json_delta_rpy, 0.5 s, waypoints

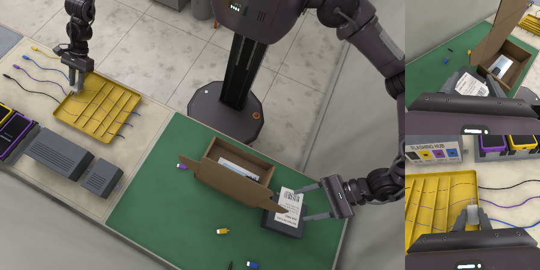R 497 -517 41, 63 3 -78, 5 -100 0, 27. L 552 400 178, 48 -57 -67, -77 -64 0, 65. Base. Camera 779 145 910, -35 -13 -93, -46 89 5

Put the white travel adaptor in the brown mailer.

{"right": {"position": {"x": -7.7, "y": 81.1, "z": 49.7}, "rotation": {"roll": 0.4, "pitch": -0.1, "yaw": 12.2}, "grip": 0.20}, "left": {"position": {"x": -0.6, "y": 0.4, "z": 0.2}}, "base": {"forward": -0.1, "left": 0.0, "turn_left": 0.0}}
